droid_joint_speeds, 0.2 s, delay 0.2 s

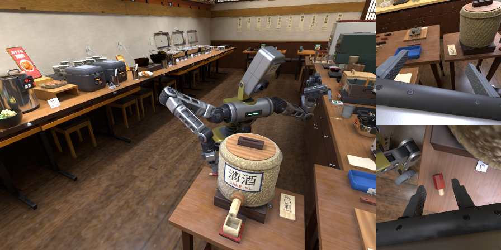R joints 20 121 -39 143 -72 47 139, 247 -311 756, 9 23 -97, 93 -36 0, 49. L joints -8 64 79 137 -56 81 -17, 265 277 1057, 71 -64 -30, -70 -61 -37, 110. Torso joints 214. Base. Camera 1010 -701 1446, -85 27 -45, 32 95 -3

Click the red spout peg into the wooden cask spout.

[-0.24, -0.21, 0.02, -0.03, -0.39, -0.07, 0.26, 0.55, 0.00, 0.00, 0.00, 0.00, 0.00, 0.00, 0.00, 0.00, 0.000, 0.000, 0.000, 0.00]
